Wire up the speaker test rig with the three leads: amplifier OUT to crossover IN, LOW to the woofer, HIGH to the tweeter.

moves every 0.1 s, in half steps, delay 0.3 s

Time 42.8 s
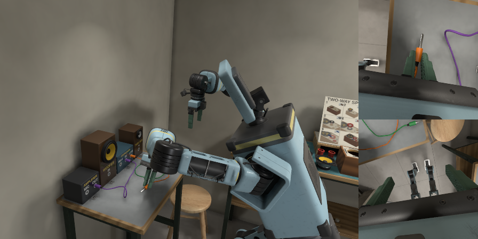C520 R523619553501600500543500590110e574580608 L469669487475586456413500549013e490603438

L475490519500538500500
L474492521500538500500
L472492520500538500500
L472492520500538500500
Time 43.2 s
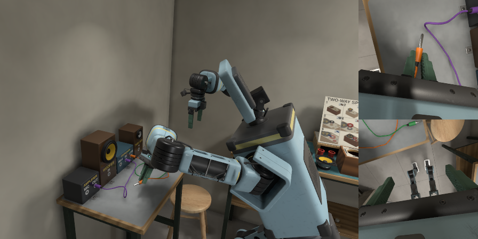C520 R523619553500600500543500590110e574579608 L462666492462586466433500575013e491600436

L473494518502538501500e503498485
L473494518501540503500e503496488
L472496520499540502500e502502487
L472498520500538500500e501506488
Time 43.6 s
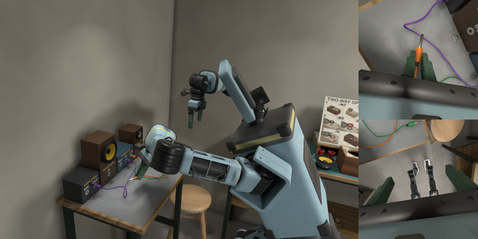C520 R523619553501600500543500590110e574579608 L457664496454586479457500590013e492600434

L472498520500538500500e501506484
L473498518500538500500e502504482
L475500519502538501500e501508484
L472504520502538501500e501508484
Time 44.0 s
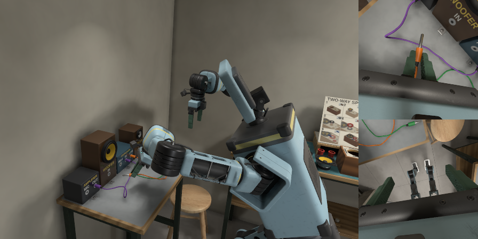C520 R523619553501600500543500590110e574579608 L451664500450586492485500599013e492601431

L472508520500540500500
L474510521500540500500
L475514519500536500500
L474520517502532501500
